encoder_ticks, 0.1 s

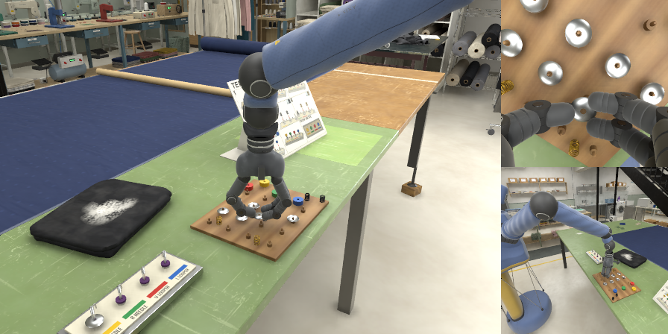R joints -29 121 -1 93 -55 24 -94, 629 -781 892, 0 0 -100, -93 -38 0, 12, tips 0 -22 159, 15 13 161, -15 13 161. Torso joints 616. Base. Camera 358 16 1422, 31 -85 -43, -94 -35 0
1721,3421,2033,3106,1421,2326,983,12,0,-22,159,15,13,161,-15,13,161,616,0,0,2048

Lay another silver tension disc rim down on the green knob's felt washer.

1731,3442,2059,3124,1397,2339,1049,0,0,-18,157,15,9,159,-15,9,159,616,0,0,2048
